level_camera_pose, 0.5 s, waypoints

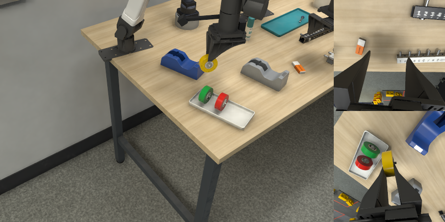R 151 593 850, 1 100 -7, -18 7 98, 18. L 558 610 1062, 1 100 -3, 90 1 43, 75. Camera 724, 3 70 72, 100 -4 0
R538648462501600493482507598018 L640652515501600497590501543075

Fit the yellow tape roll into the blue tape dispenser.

R520648486499600498535502593013
